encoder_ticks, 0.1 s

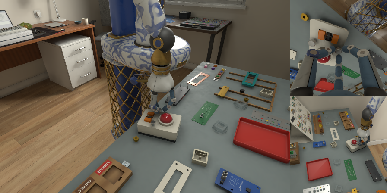R joints 68 44 37 133 -70 27 -81, 324 -184 72, -1 0 -100, -33 94 0, 22, tips 0 -19 146, 17 9 146, -16 9 147. Torso joints 585. Base. Camera 709 -555 480, -65 52 -56, 63 78 -2
2825,2547,2470,3563,1254,2353,1121,22,0,-19,146,17,9,146,-16,9,147,585,0,0,2048

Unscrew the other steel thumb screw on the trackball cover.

2835,2538,2483,3566,1270,2359,1107,22,0,-18,146,16,9,147,-16,9,147,585,0,0,2048
